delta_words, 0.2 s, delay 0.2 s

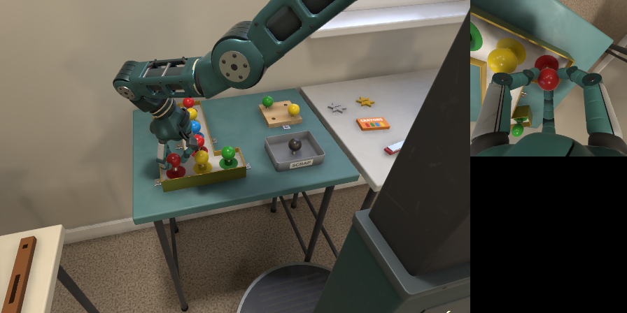R -169 556 587, -9 100 -1, -98 -9 -16, 33, tips 0 -25 152, 21 12 152, -21 12 152. Base. Camera 637, 0 68 73, 100 1 0

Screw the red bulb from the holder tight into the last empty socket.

R down 1 cw 49 close 15t500520491i474486485m527485484 B500500500
